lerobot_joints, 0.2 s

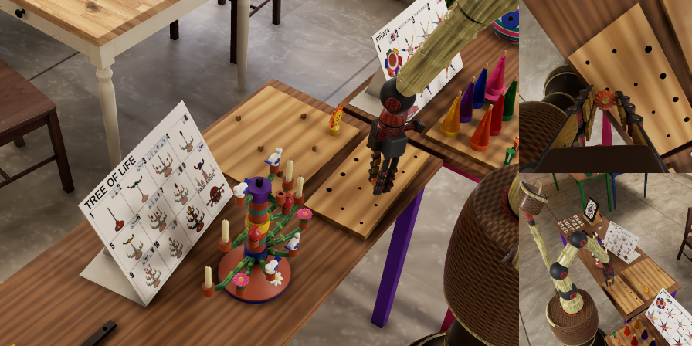R joints -20 -3 45 113 -1 23 -47, 394 131 120, 1 0 -100, 92 -38 1, 33. Torso joints 267. Base. Camera -284 1311 1387, 49 -53 -69, -71 -71 4
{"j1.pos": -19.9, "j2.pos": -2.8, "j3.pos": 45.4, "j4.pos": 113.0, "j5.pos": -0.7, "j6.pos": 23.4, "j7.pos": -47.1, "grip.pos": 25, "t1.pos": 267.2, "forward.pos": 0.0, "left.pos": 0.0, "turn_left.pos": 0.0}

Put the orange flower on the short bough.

{"j1.pos": -24.7, "j2.pos": -3.8, "j3.pos": 42.1, "j4.pos": 111.9, "j5.pos": 0.0, "j6.pos": 29.2, "j7.pos": -36.9, "grip.pos": 20, "t1.pos": 267.2, "forward.pos": 0.1, "left.pos": 0.0, "turn_left.pos": 0.0}
